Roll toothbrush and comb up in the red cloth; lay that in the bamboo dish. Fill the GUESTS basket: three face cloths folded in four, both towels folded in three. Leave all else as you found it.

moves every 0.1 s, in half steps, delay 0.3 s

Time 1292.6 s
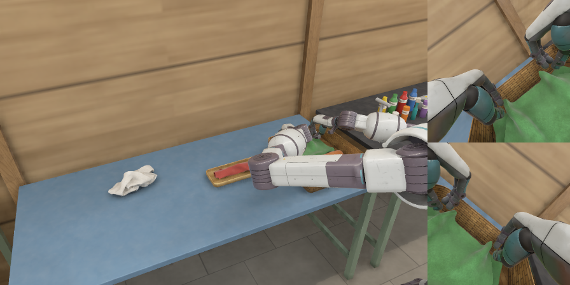C533 R623759658486593534451463579004t522546653i530570655m506570654e754724579 L579760637486593534522537410005t521455653i530430654m506429654e534697496

R499532494499510503500 L498532496501490497500
R499526498 L500526500e508510503
R499516498 L500516500
hold
Lt500498500i500501500m500501500
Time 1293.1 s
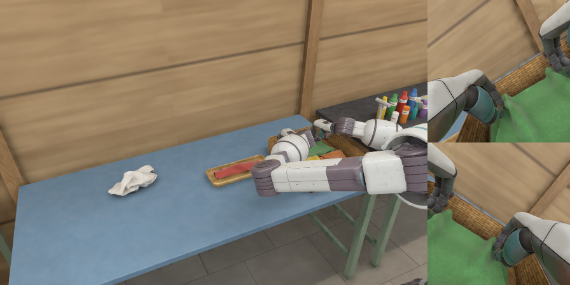C533 R624765656485593534464463586004t522546653i530570655m506570654e750731574 L578766635485593534536537415005t521455653i530430654m506429654e537704495

Lt501495498i500503499m500502499
Lt501493498i500504499
Lm500502499
Lt499504502i500498501m500499501
Li500497501
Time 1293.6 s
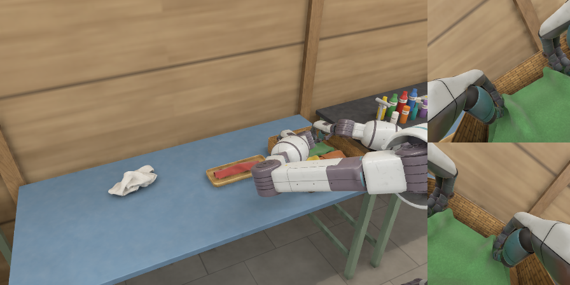C533 R624766656485593534464463585004t522546653i530570655m506570654e750732573 L578767635485593534536538415000t522451652i530432654m506430654e537704495

R500502500 L500502500
R501504502500502500500 L498506501
R504506505 L496506500
R507504506 L491504500
R510502507 L490502498
R510502507t499500500 L490502498
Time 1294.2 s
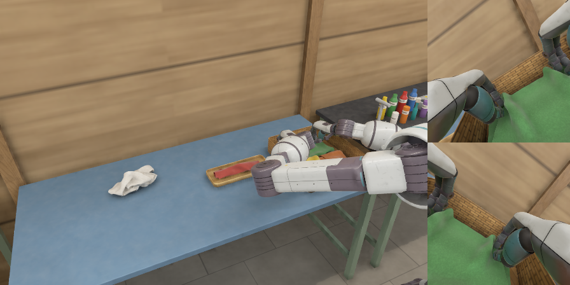C533 R624767656486593534464463586004t522546653i530570655m506570654e750732573 L578768635485593534536538415004t521454653i530430655m506430655e537704495

R510502507 L490502498
R510502507t499500501 L488502499t500501500
R511500506 L489500496
R511500506t498500501e511492506 L489500496
R511500506t498499500 L490500498
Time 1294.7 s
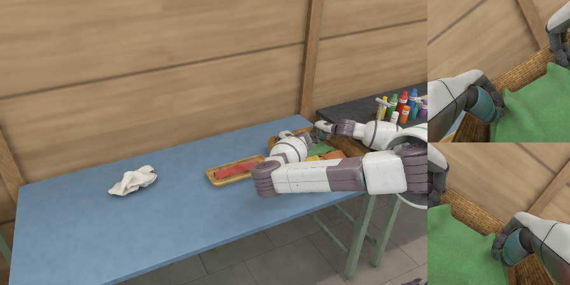C533 R626767657486593534464463586004t522546653i530570655m506570654e751732573 L576768635485593534536538415004t521454653i530430655m506430655e537704494

R511500506 L490500498
R511500506 L490500498t500500499
R509502505 L492500497
R506502504 L494500496t500499500
R505500502 L495500498t500500501e497492499
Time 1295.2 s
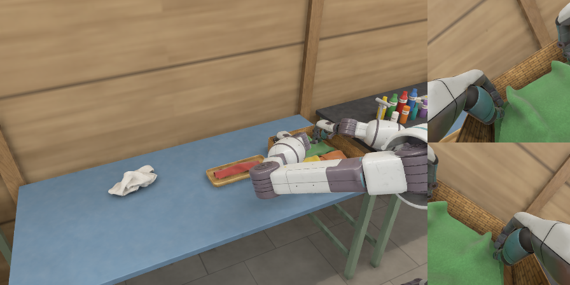C533 R629767659486593534465463586003t521546654i530570655m506570654e754730574 L573768634485593534536538415004t521454653i530430655m506430655e535704492

hold
hold
hold
hold
R499496503497500499500 L501494502497500499500
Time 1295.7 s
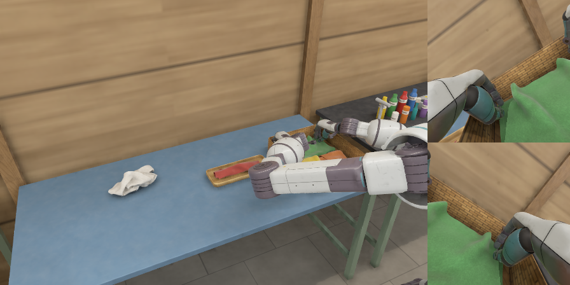C533 R631767660486593535464463586004t521546653i530570655m506570654e755730574 L571768633485593535536538415004t521454654i530430655m506430655e535703491

R499492503495498498500t499498500 L503490503494500496500
R495488502492498497500 L506484508491500495500
R491490504491500495500t500500499 L511486510491500495500
R485492506494500496500t501501500 L518492516
R482500508 L523498523
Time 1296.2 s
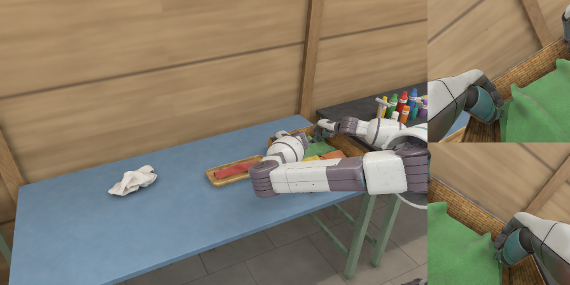C533 R630766660486593533464465586004t521545653i530570655m506570654e755729574 L571767634486594533536535414004t521454654i530430655m506430655e535702492

R483508505 L522504521
R488510503 L518508516
R491510500 L514512507e508502514
R495510498 L507512501
L501508502
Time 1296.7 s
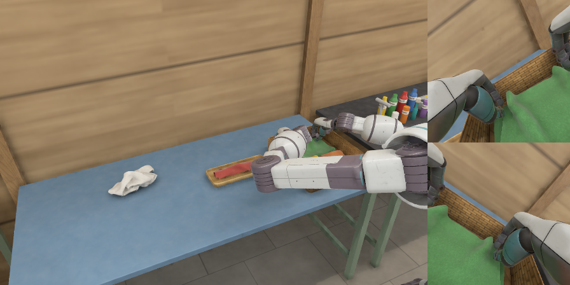C533 R627766661488595528463469588004t521546653i530570655m506570654e750727577 L576766638488595529537531413004t521454654i530430655m506430655e537701498

L500504500
hold
hold
Lt500500499
R500502500
L500502500
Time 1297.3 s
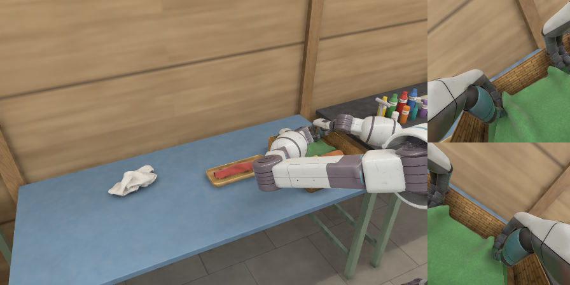C533 R626767661488595529463469587003t521546653i530570655m506570654e749728576 L578768639488595529537531413004t521454654i530430655m506430655e539702500

Rt501499500 L500504500
hold
R500504500 L501502502t500501501
L501502502
hold
R498500501 L500502500
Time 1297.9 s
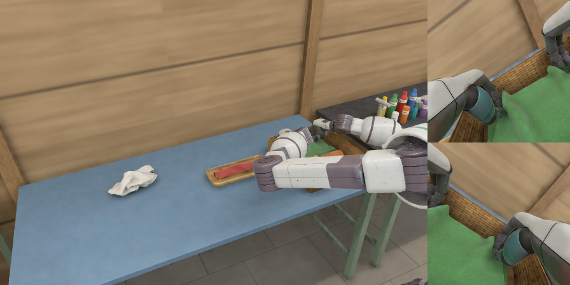C533 R626767661488595529463469587003t521546653i530570655m506570654e749728576 L578769639488595529537531413004t522454653i530430655m506430655e539702499

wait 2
R501502502t501498500 L498502501
Lt500501500
hold
R501502502 L497502499
R503502503t501499501 L493502499
R506502504 L490502498
R509502505t500499501m500501500 L488502497
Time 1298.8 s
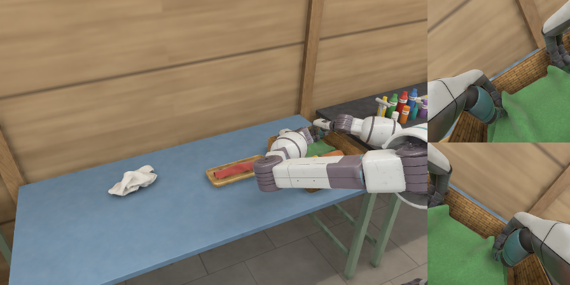C533 R626768661488595529463469587004t522546653i530570655m506570654e749728576 L578769639488595529537531413004t522454653i530430655m506430655e539702500

R509504505t499499501 L485502496498498501500t499501500
R509504505t498498501 L485502496t498501500
R511502506t497498501 L486502498
R511502506m500501501 L486502498
R511504506t496498500 L485502496
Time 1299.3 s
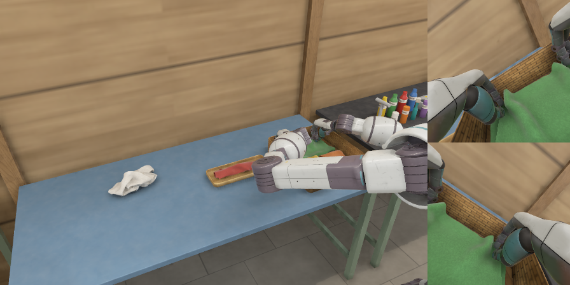C533 R627768662488595529463469587003t524546653i530570655m506570654e750728576 L575769638488595528538531413004t522454653i530430655m506430655e538702498

R510504507501500502500 L485502496t498501501
R510504507 L488502497t498501501
R509504505t497498500 L490502498
R509502505t496498500 L493502499
R506502504 L493502499
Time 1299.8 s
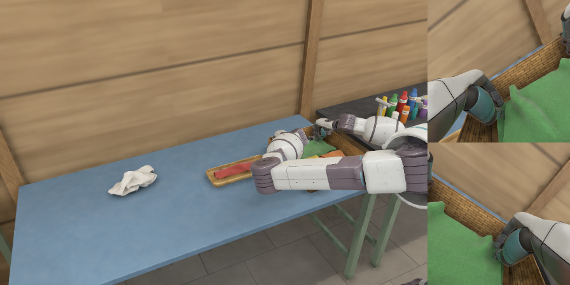C533 R630768663487595529463468587004t522546654i530570655m506570655e752728576 L571769637488595528538531413005t521455654i530430655m506430655e537702496

Rt496497500 L496502500t499501499
hold
Lt500501499
Rm500500499
Rt498498500
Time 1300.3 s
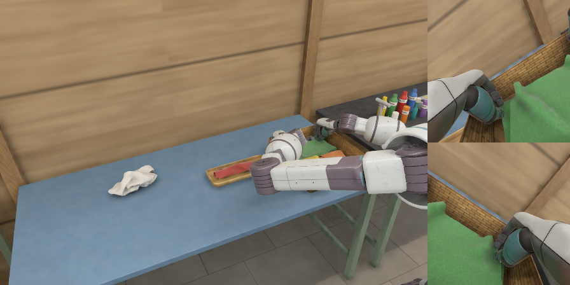C533 R631768664487595529463468587004t521546653i530570655m506571655e753728576 L570770636488595528538531413004t521455653i530430655m506430655e536702495

R501502502497500499500 L503492503500502500500t500500501
L507484506
R498502501499500498500t499497501 L516484511
L524490516t501499500
R498502501m500501501 L530494519
R498502501t501498501 L533500520e516500526
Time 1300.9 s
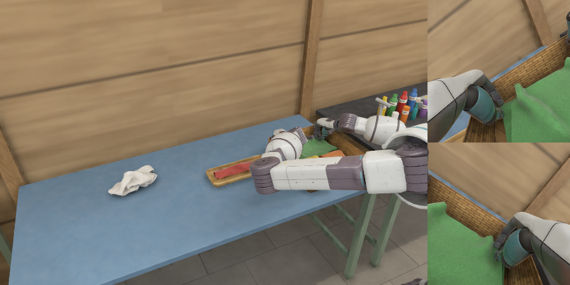C533 R631768664488595528463469588004t520546653i530570655m506570654e753728576 L571767637488595528537531412005t521455654i530430655m506430655e536701495

L529506516
L523510512
R497502499t502498501 L517516508
R496502500 L507516506
L501510502
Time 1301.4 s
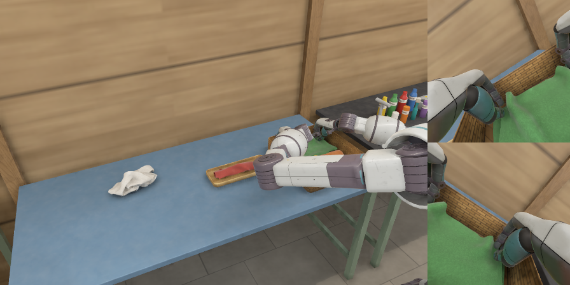C533 R631768664488595528463469588004t520546653i530570655m506570655e753728576 L579767641488595528537531412004t521454654i530430655m506430654e540702501

Lm500499500
Rt502498500
Lm499499500
Rt502498500
R500504500 L499504503t500501500
Lm500498500
hold
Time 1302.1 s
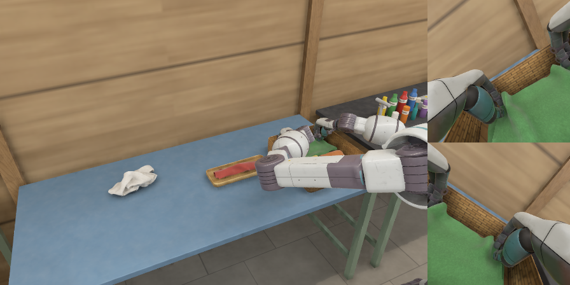C533 R631768663488595528463469588004t521545653i530570655m506570655e752728576 L580769642488595528537531412004t521454653i530430655m506430654e541703502

R499504503 L499506503
R499506503
Rt501498501 Lm500499501
Lt501502500
Lm501499501
hold
Lm501500500
L501506502
hold
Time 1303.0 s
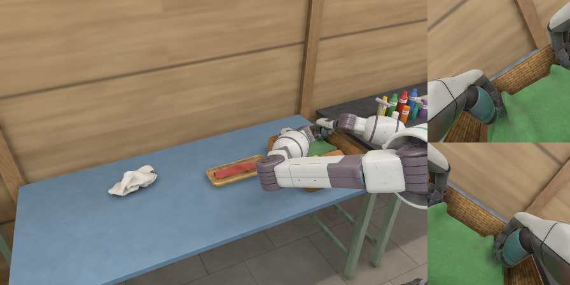C533 R631768663488595528463470588004t522546653i530570655m506571655e752728576 L580769642488595529537531412004t521454653i530430655m506429655e542704503

Lt500502501m499500500
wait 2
L498504501t501502501
L496504500
R498506501 L493506499m500501500
L489506496
L487504495
Rt500498501 L487506495t498503501
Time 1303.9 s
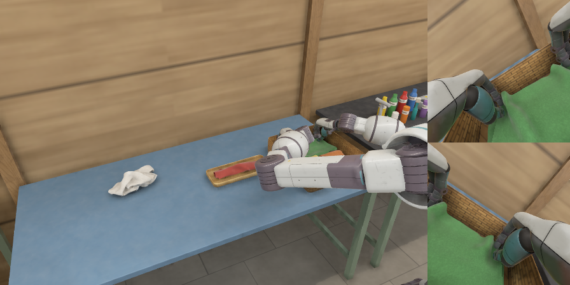C533 R631768663488595528463470588004t522546653i530570655m506571655e752728576 L580769642488595528537531412004t522454653i530430655m506429655e541704502

L487506495
L484506494t497503501
L484506494t496504501
L484506494
Rt500497500 L484506494
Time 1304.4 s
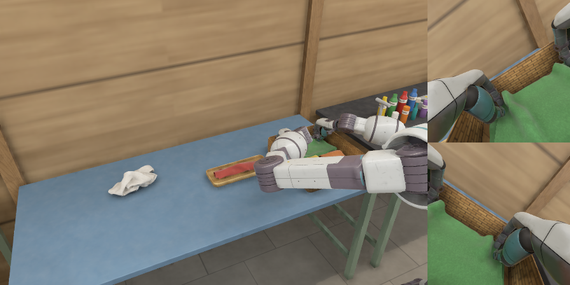C533 R630768663488595528463470588004t521546654i530570655m506571655e752728576 L577769641488595529537531412003t524453653i530430655m506430655e540704501

L484506494t495504501
R501504502 L484506494t495504500
L483506492t494503500
R499506503 L484506494
Rt499497501 L487504495
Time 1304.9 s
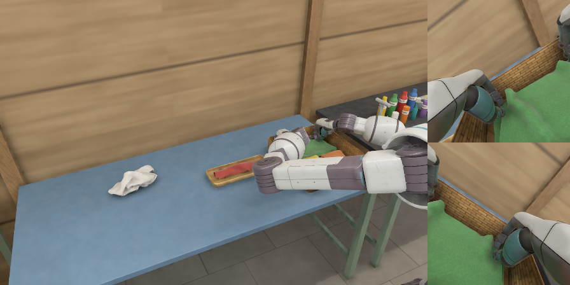C533 R630768663488595528463470588003t522546653i530570655m506571655e752728576 L574769639488595529537531412004t523454654i530430655m506430655e539703498

L489504496
L492506497
Rt499496501 L493506499t498502500
hold
hold
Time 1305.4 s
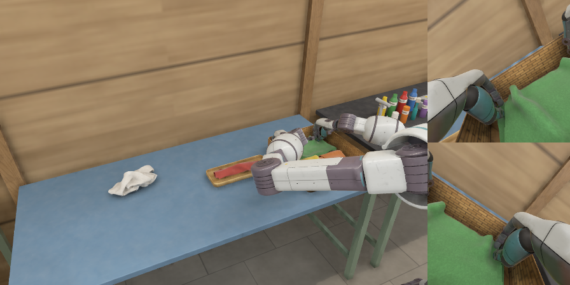C533 R630768663488595528463469588004t522546653i530570655m506571655e752728576 L571770638488595528537531412005t520455654i530430655m506430655e537703496

Rt498496501 L496504500t497501500
hold
R500496500 L497496499
R501480497 L497480497
R500460496 L499458494
R500440489 L504438489t501500500e484470494
R501440487t500502500 L506440489t502499500e485468496
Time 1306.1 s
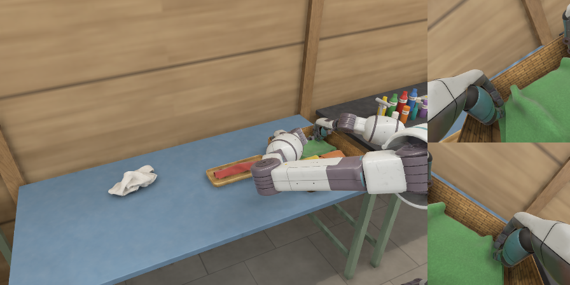C533 R630767663488595528463470588005t522545653i530570655m506571655e752728576 L571769637488595528537531412005t520455653i530430655m506430655e537703496

R504456489t501503499 L507456490e489478496
R504478494 L504482494t502499500e492490497
L499492498
hold
hold
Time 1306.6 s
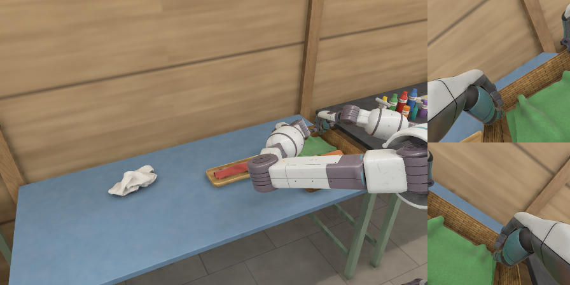C533 R631754660488595528463469588005t521545654i530570655m506571655e754724578 L572756635488595529537531412005t520455653i530430655m506430655e533697494

R499500498
R501494497t500496500i500504500m500503500 L499494498t500503500i500497500m500496500
R504480494497500499500t500493500i500508500m500507500 L497480497497500499500t500506500i500493500m500493500
R508464492495500498500t500490500i500510500m500510500 L493462494496500500500t500509500i500490500m500490500
R509452490495500498500t500489500i500511500m500511500e506472515 L492448491495500498500t500511500i500489500m500489500
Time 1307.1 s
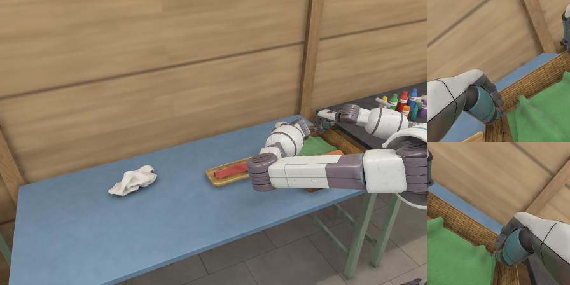C533 R631753660488595528463469588004t521546653i530570655m506571655e754724579 L572755634488595528537531412005t521455653i530430655m506430655e533696494

R510444487494500496500t500488500i500511500m500511500e506468519 L491440489494500496500t500512500i500489500m500489500
R510438487492500497500t500488500i500512500m500511500e504470518 L488436488492500497500t500512500i500489500m500489500
R511440484492500497500t500490500i500510500m500510500e503474516 L488438488490500498500t500510500i500490500m500490500
R511436486492500497500m500506500e501470517 L489434490492502497500t500507500
R511442486492500497500e499470518 L489438490492500497500
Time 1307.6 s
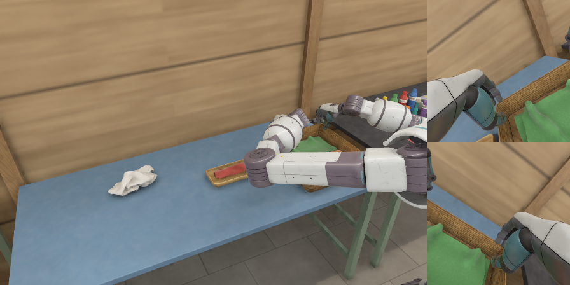C533 R633742657490597524462474589034t521531653i530585655m506585655e756719581 L569743632490596524538526411033t521469653i530415655m506415655e530690493

R509446490494500496500 L489444490494500496500
R507456490494500496500 L492454491495500498500
R505466491495500498500 L493464494495500498500
R503480497 L497478497
R503492501
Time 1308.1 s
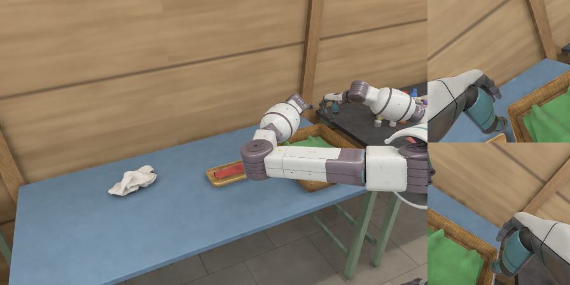C533 R636726653492598518462480590050t521523653i530593655m506593655e756712586 L567726629492598518538520410050t521477653i530407655m505407655e527680491

R500498500
hold
hold
hold
B500502500
L500500500 B500505500
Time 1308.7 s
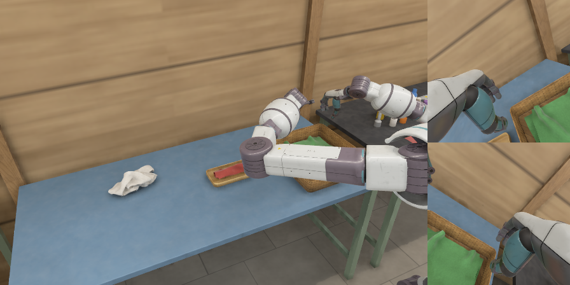C533 R636722652493598516462482591050t521523653i530593655m506593655e756709587 L566722628493598516538518409050t521477653i530407655m505407655e526678491

B500507500
B500509500
B500511500
B500513500
B499515500
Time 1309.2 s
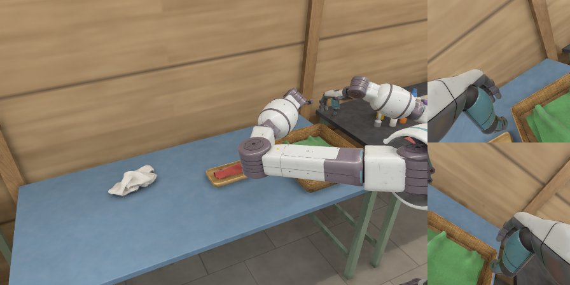C533 R634722652493598516462482591050t521523653i530593655m506593655e754709586 L564722627493598516538518409050t521477653i530407655m505407655e524678491

B499518500
B500520500
B500521500
B500523500
B500525500
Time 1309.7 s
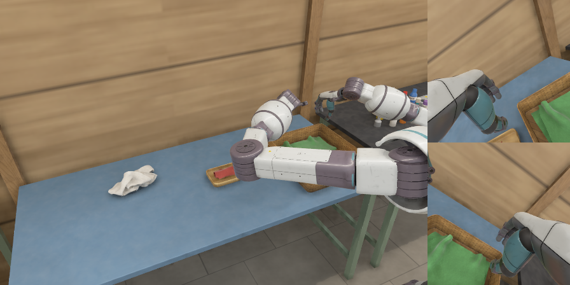C533 R627722648493598516462482591050t521523653i530593655m506593655e747709583 L557722624493598516538518409050t521477653i530407655m505407655e517678487

R500500500 B500527500
B499529500
B499530500
B499531500
B500533500
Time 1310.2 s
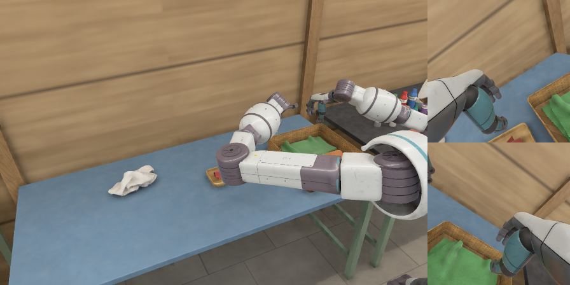C533 R615722643493598516462482591050t521523653i530593655m506593655e735709578 L544722619493598516538518409050t521477653i530407655m505407655e505678482

B500534500
B500535500
B499537500
B499538500
B499538500
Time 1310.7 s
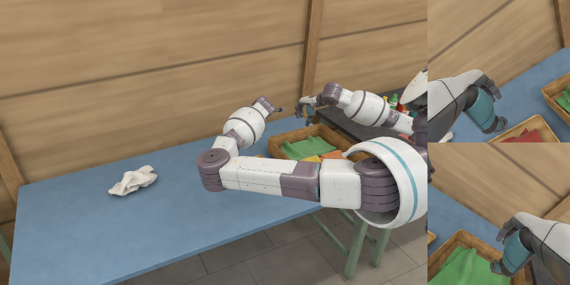C533 R598722636493598516462482591050t521523653i530593655m506593655e719709571 L527722611493598516538518409050t521477653i530407655m505407655e489678475

B500538500
B500539500
B499540500
B499540500
B500540500
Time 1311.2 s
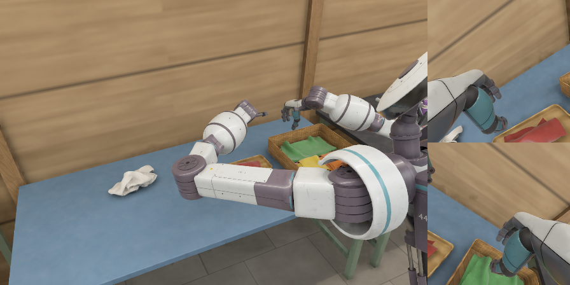C533 R579722627493598516462482591050t521523653i530593655m506593655e700709562 L508722603493598516538518409050t521477653i530407655m505407655e470678467

B500540500
B499540500
B499539500
B499539500
B500539500
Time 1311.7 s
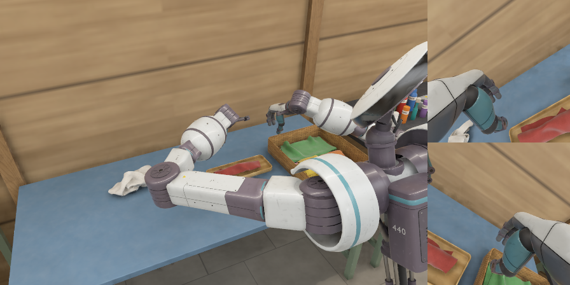C533 R559722618493598516462482591050t521523653i530593655m506593655e680709554 L488722594493598516538518409050t521477653i530407655m505407655e450678458

B500538500
B499537500
B499537500
B500536500
B500535500
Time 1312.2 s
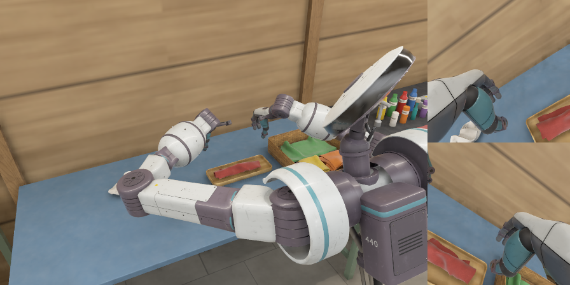C533 R539722610493598516462482591050t521523653i530593655m506593655e660709545 L468722585493598516538518409050t521477653i530407655m505407655e431678449

B499533500
B499532500
B500530500
B500529500
B499527500
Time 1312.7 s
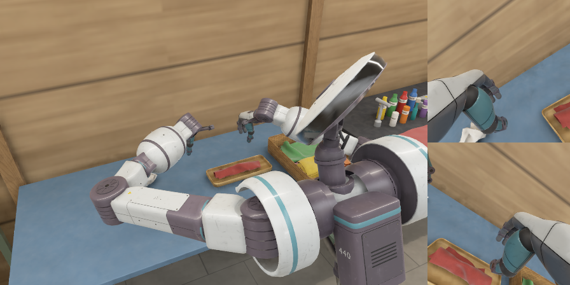C533 R521722602493598516462482591050t521523653i530593655m506593655e643709537 L451722577493598516538518409050t521477653i530407655m505407655e413678441

B499526500
B500524500
B500522500
B500520500
B500518500
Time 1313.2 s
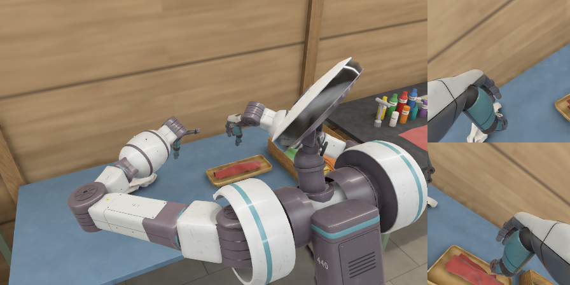C533 R508722595493598516462482591050t521523653i530593655m506593655e628709531 L437722571493598516538518409050t521477653i530407655m505407655e398678435

B500516500
B500514500
B500512500
B499509500
B499507500
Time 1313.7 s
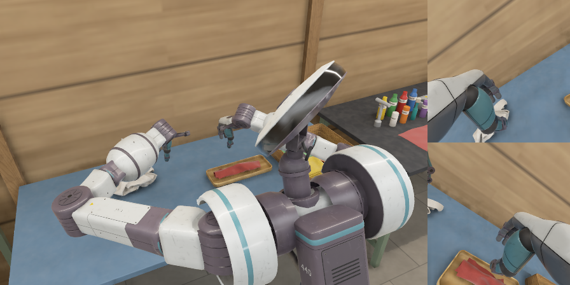C533 R498722592493598516462482591050t521523653i530593655m506593655e619709526 L428722567493598516538518409050t521477653i530407655m505407655e389678431

B500505500
hold
hold
hold
hold
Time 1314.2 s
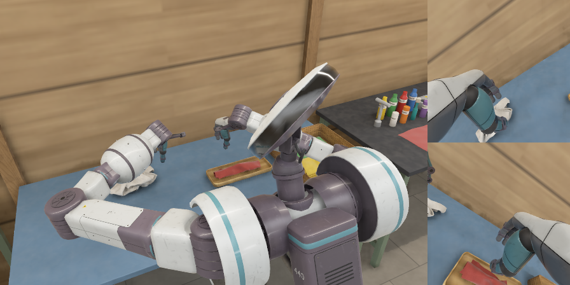C533 R495722590493598516462482591050t521523653i530593655m506593655e614709524 L424722565493598516538518409050t521477653i530407655m505407655e384678429

hold
hold
hold
hold
hold
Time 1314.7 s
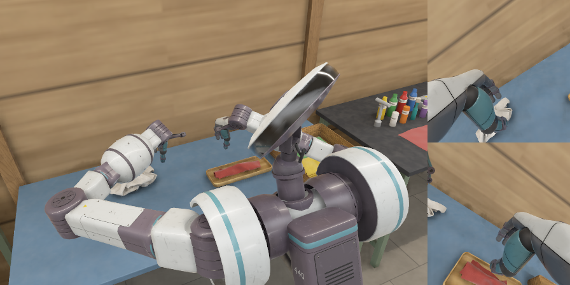C533 R495722590493598516462482591050t521523653i530593655m506593655e614709524 L424722566493598516538518409050t521477653i530407655m505407655e384678429

R484502503 L482502499
R463506505 L464504498497500499500
R445510509497500499500 L446506496497500497500
R435512511 L433506497497500497500
R431512511499500498500 L429508496495500498500e489490479
R429512512499500498500 L429508496495500498500e489488481
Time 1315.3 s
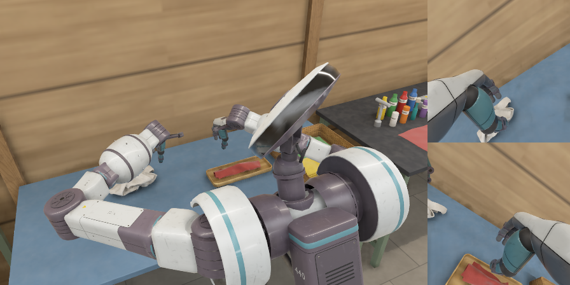C533 R491723590493598516462482591050t521523653i530593655m506593655e610710525 L421722565493599515538517409050t521477653i530407655m505407655e384678427

R429512512497500499500 L426506495e491490480
R427512513 L425506494495500498500
R427510513500500500500 L426508495495500498500
R426516511e429490503 L426510495495498498500
R426514511500500500500 L426508495
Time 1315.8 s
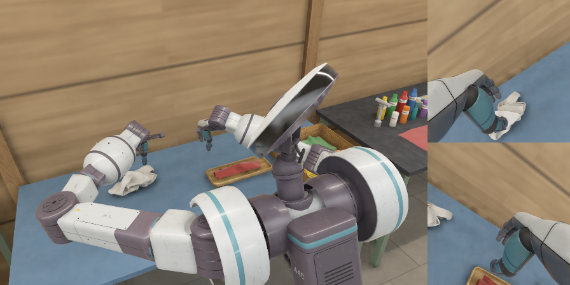C533 R472726594495599513461486591050t521523653i530593655m506593655e591710527 L402724564495599511538512408050t521477653i530407655m505407655e381675422

R427512513498500501500 L426506495497500499500
R427512513497500499500 L426508495495500498500
R427512513 L426508495495500498500e499492503
R427512513500500500500 L426508495495500498500e499490503
R429514512500500500500 L428508495e501496506
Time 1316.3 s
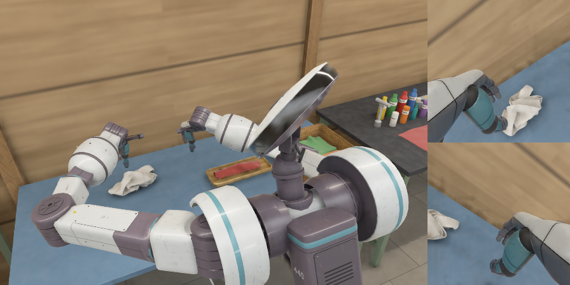C533 R452730597495599511461488591050t521523653i530593655m506593655e571707527 L381727563497600506539507408050t521477653i530407655m505407655e380675419

R433510512500500500500 L434504499497500499500e503498507
R441508511 L440504498497500499500
R455508507500500500500 L455506496497500499500
R467506506 L468504497
R485502505 L484500498498498501500
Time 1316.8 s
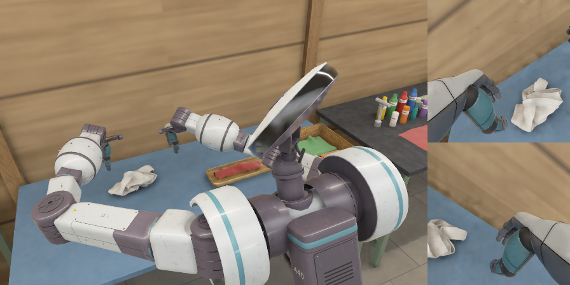C533 R432733600497600508461491592050t521523653i530593655m506593655e549700524 L361729561500600502538502408050t521477653i530407655m505407655e380673421

R496500502501500502500
hold
hold
hold
B502504500
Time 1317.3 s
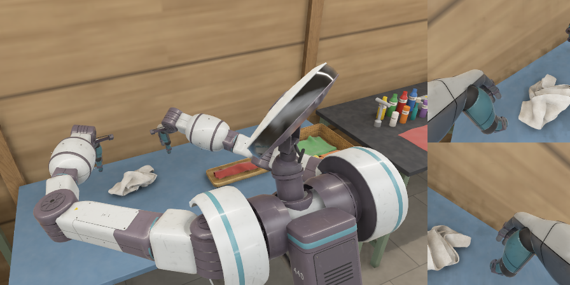C533 R425735601497600508461492592050t521523653i530593655m506593655e540697522 L354729561501600500539500408050t521477653i530407655m505407655e381674423

B505512500
B508520499
B511526499
B513530499
B513531499
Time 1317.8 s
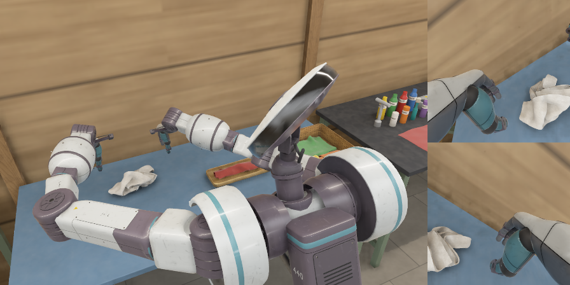C533 R424734602496600508461491592050t521523653i530593655m506593655e538698522 L353729561500600500539500408050t521477653i530407655m505407655e378674423

B512529499
B511525499
B508518499
L503498501 B505510499
hold
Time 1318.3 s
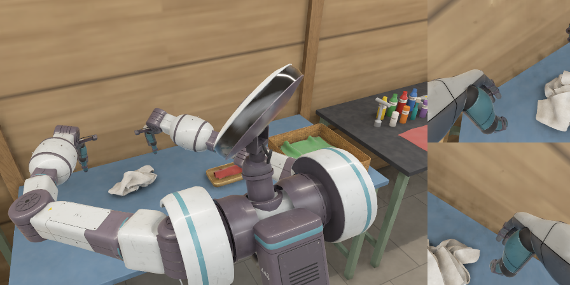C533 R406735602497600508461491592050t521523653i530593655m506593655e522698522 L335730561500600500539500408050t521477653i530407655m505407655e362674423

hold
hold
hold
hold
R496502500
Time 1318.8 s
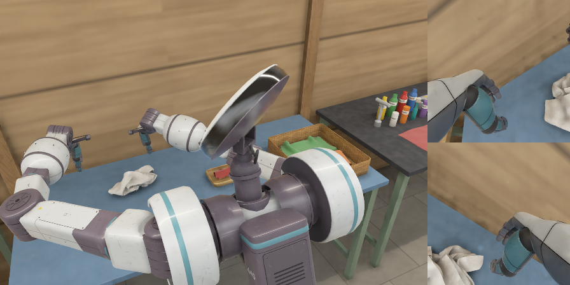C533 R401735603497600508462491592050t521523653i530593655m506593655e516698522 L330730562500600500539500408050t521477653i530407655m505407655e356674424

hold
hold
hold
hold
R501506493498500505500t500503500i500497500m500497500 L507508506497502499500
